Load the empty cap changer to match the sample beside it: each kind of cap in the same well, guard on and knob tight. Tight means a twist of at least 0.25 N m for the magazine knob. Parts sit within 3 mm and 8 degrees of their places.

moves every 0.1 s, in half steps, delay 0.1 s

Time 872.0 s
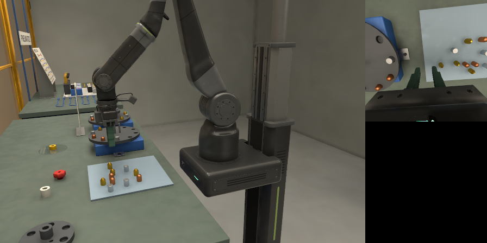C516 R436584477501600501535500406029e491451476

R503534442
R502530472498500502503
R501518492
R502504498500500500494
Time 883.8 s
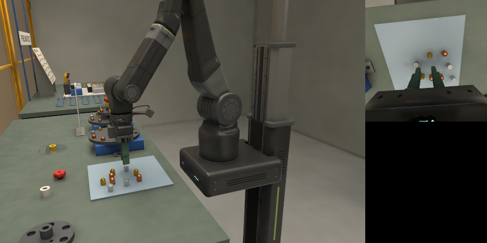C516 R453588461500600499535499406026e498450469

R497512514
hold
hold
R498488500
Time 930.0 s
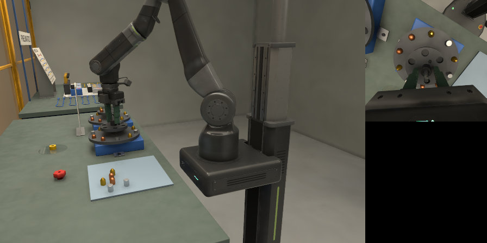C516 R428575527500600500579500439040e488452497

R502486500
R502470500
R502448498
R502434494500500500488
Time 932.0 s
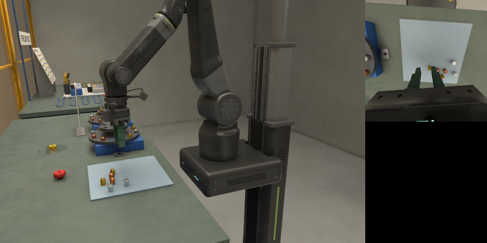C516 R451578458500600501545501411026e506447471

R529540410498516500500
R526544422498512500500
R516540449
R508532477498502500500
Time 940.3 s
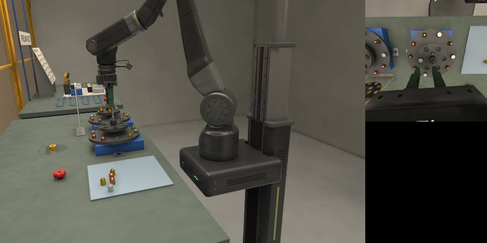C516 R426556527500600500546500411030e498448495

R525516394500476500500
R525528394500474500500
R524536396498474500500
R524540398498476500500
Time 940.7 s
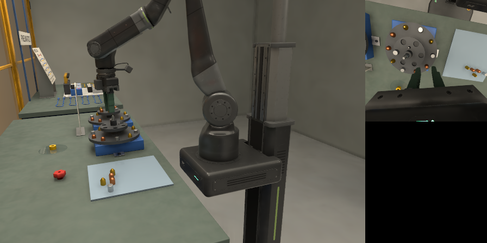C516 R431561505500600501561500421027e503447488

R524542400498476500500
R524544400500476500500
R524548402500476502500
R524550402498474502500
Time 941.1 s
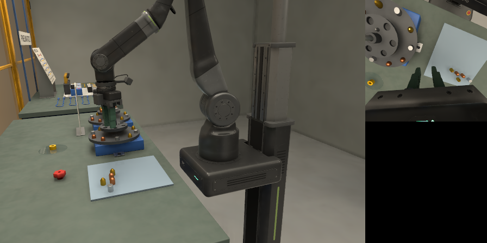C516 R436571484500600501574501433027e502447482

R524550404498474500500
R522552403498476500500
R521556411498480500500
R518558423498484500500
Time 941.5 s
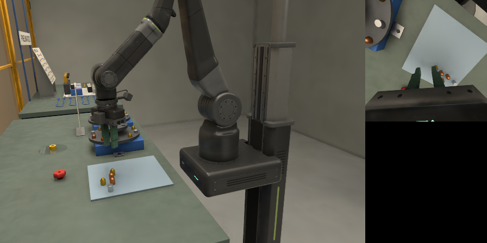C516 R441582464500600501585501447027e497450472

R512550451
R506536476
R500520494
hold
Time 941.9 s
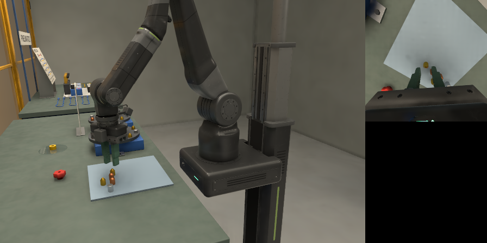C516 R442590457500600500587500450027e491453465

hold
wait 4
R500498502
hold
R502500502
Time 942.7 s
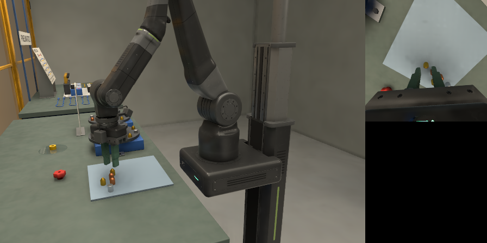C516 R442590457500600500587500450027e491453466

hold
hold
R502512502
R504524502
R502530500
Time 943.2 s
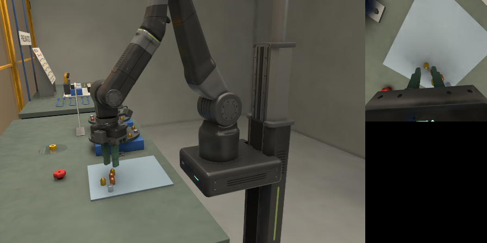C516 R442592457500600500587500450027e489454464

R502528500
R502518502
hold
hold
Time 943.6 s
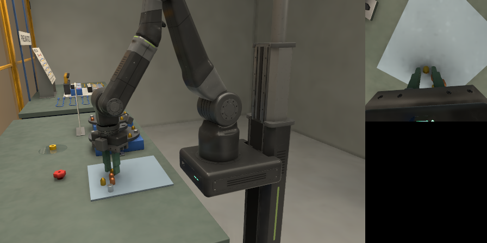C516 R442597457500600500587500450027e485457463

R502498500500500500482
hold
hold
hold
hold
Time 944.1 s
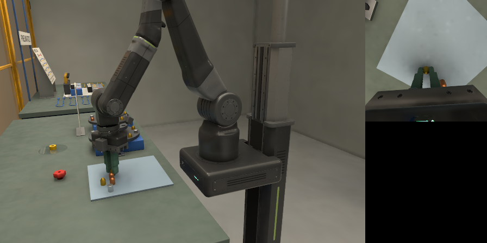C516 R442597457500600500587500450015e485457463

hold
R502496500
R502486500
R502472502
R497454512
R492440525
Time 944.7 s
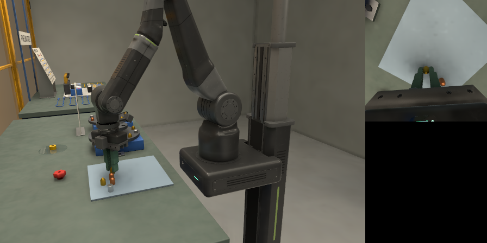C516 R442593457500600500587500450015e490454466

R484438553500504500500
R476446576500506500500
R471456590500506500500
R468462594502506500500
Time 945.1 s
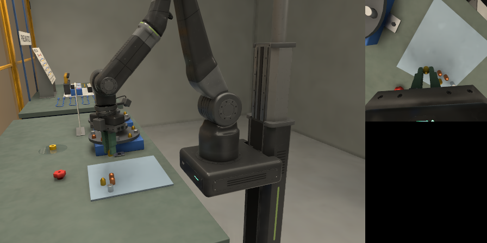C516 R438581470500600499585500448015e496450476

R468468594502508500500
R468470596502508500500
R468472598502508500500
R466474598502506500500
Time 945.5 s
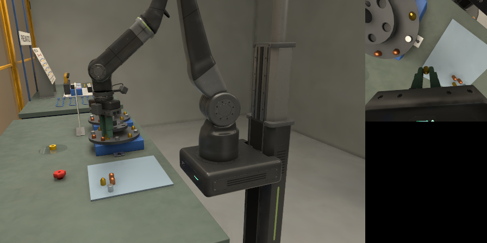C516 R431574490500600499582500443015e495449484

R466476596502506500500
R466478596502508500500
R468478598502508500500
R468482596502506500500
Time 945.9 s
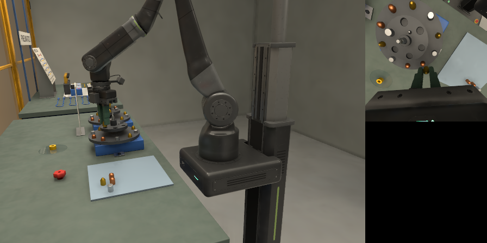C516 R424569510500600500579500439015e491451491

R471490586500506500500
R478502571
R487512543
R495520518
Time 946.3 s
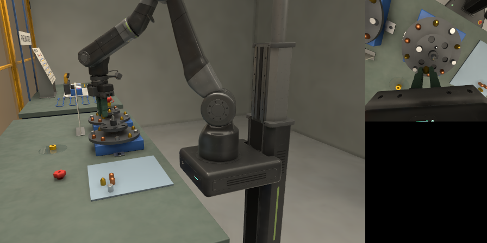C516 R418568527501600499577499437015e485454498

R500512502502500502500
R502504498
hold
hold
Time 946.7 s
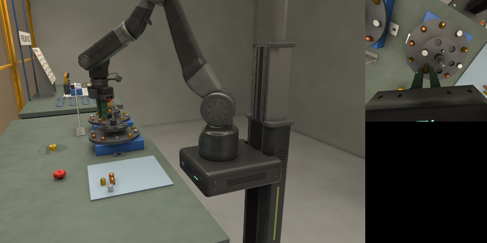C516 R417570528500600500577500437015e484454498

hold
hold
R504498498
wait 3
R502508498
R502518496
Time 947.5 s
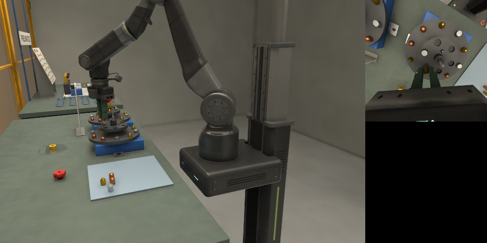C516 R418571528500600500577500436015e484454498

R502522496
R502522498
R502518500
R502514500500500500514
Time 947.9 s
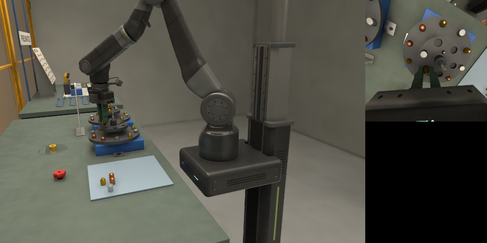C516 R418576528500600500577500437015e481456499

R502508498500500500509
R502502498
hold
R502496500
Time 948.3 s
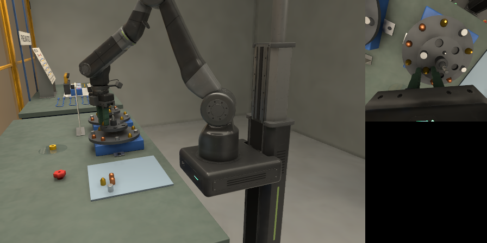C516 R418577528500600500577500437024e480456499

R502484498
R500470496
R497458486
R490456471
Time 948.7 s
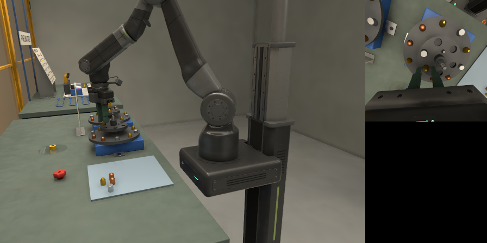C516 R417572527500600500577500437024e483455498

R479470440500496500505
R469488413500492500500
R470502397500488500500
R478510394500488500497
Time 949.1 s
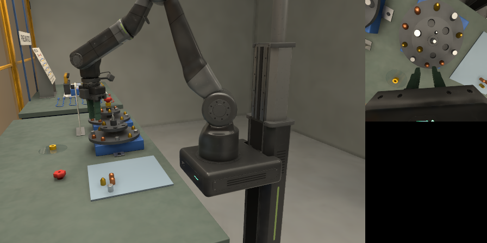C516 R411568511500600500580500441029e483454491

R488516393500488500500
R499518392500488500500
R511520392498486500500
R524522396498486502500
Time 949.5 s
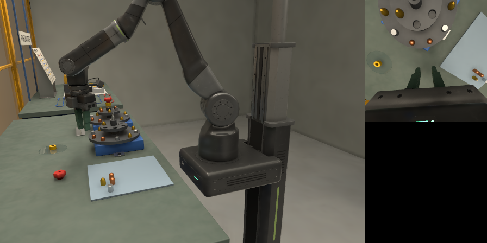C516 R410572488501600501586500448026e482455481

R536524401498488502500
R550524406500488500500
R561524413500488500500
R571524419498486500500
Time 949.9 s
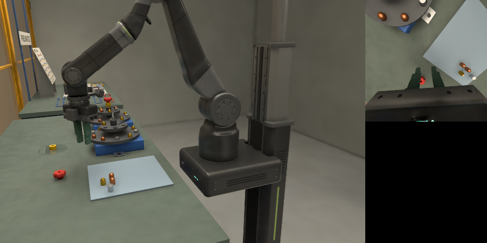C516 R420578467500600501590501456026e486454472

R578526428498486500500
R581528434498488500500
R581530442498490500500
R574534454500492500500
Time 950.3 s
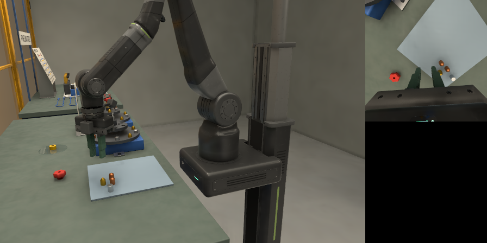C516 R436584453500600500594500465026e492453466

R550534472
R525528488
R508516497
hold
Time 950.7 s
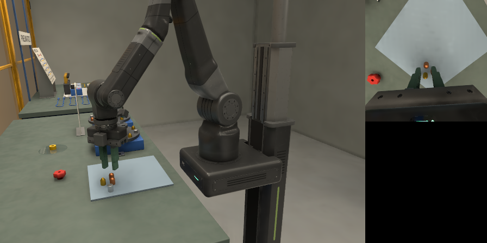C516 R443590449500600501594501466026e492454462

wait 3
R500500502
R500500504
hold
hold
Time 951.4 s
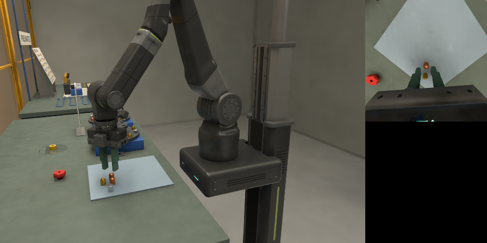C516 R443590449500600500594500466026e492454462

hold
R502512502
R504524502
R502530502
R502528500
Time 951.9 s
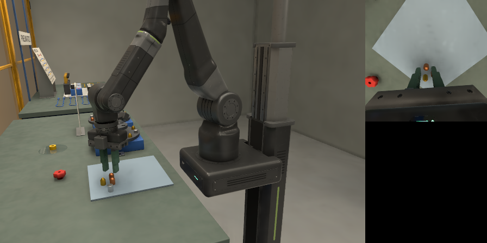C516 R443594449500600501594500466026e489456460

R502518500
hold
hold
R500498502498500500482
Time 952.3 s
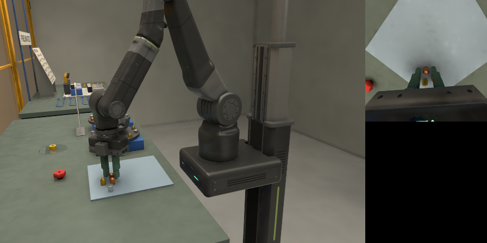C516 R443597449500600501594500466026e487457459

hold
R500498500500500500500
R502498500
hold
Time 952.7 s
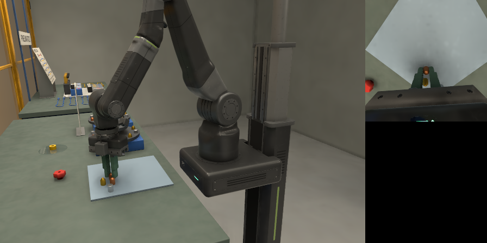C516 R443597449500600500594500467014e487457459

R502486502
R500470504
R497448516
R493434534
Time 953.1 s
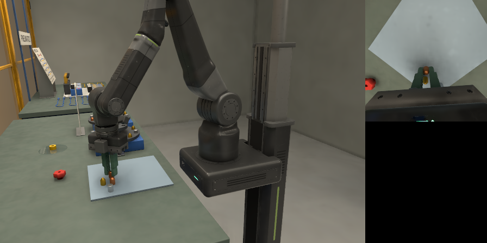C516 R443593450500600500594500467014e491454462

R483436561
R475448584
R470458598
R468464602
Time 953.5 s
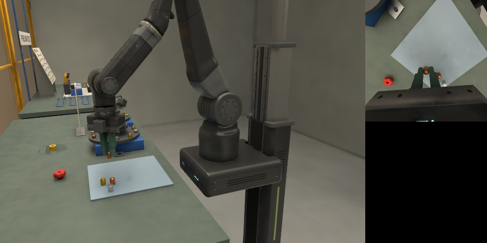C516 R439580464500600499594500466014e497449474

R468468604
R468472604
R470474604
R467474606
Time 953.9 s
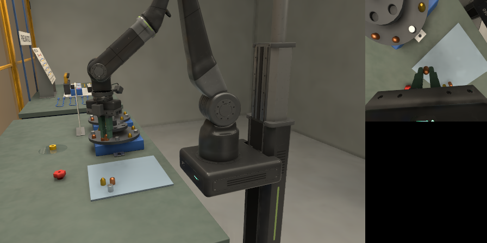C516 R432574486500600499594500466014e496449483

R467476606
R468480604
R470486598
R475492586
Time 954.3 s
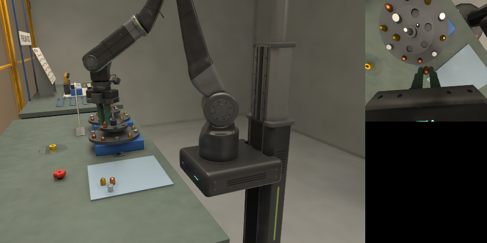C516 R425569508500600499594500466014e492450491

R483504557
R492514529
R497512510
hold
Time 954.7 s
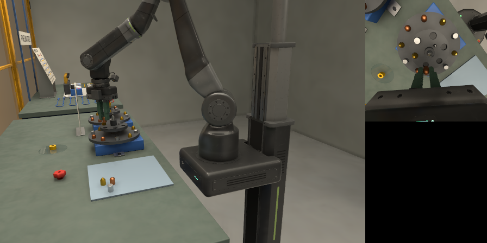C516 R421570519500600500594500467014e488452494

hold
hold
hold
R502498496
hold
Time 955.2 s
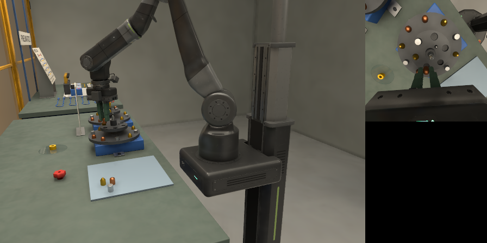C516 R421570519500600500594500466014e488452494

hold
hold
R502508498
R504518498
R502524498
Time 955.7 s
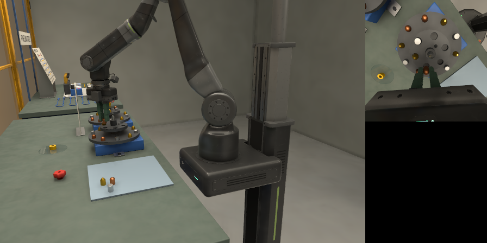C516 R422572518500600500594500466014e487453494

R502522500
R502518500
R502514500500500500515
R502508498500500500510
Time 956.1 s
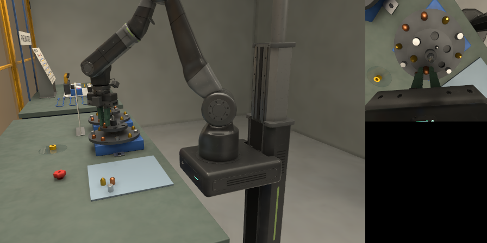C516 R422576518500600500594500467014e484454494

hold
hold
hold
hold
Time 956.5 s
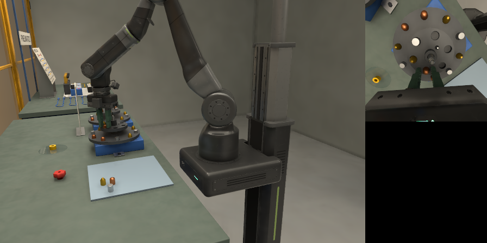C516 R422577518500600500594500467024e484454494

R502496500
R502486500
R502472496
R505458488500502500505
R508454475500504500500
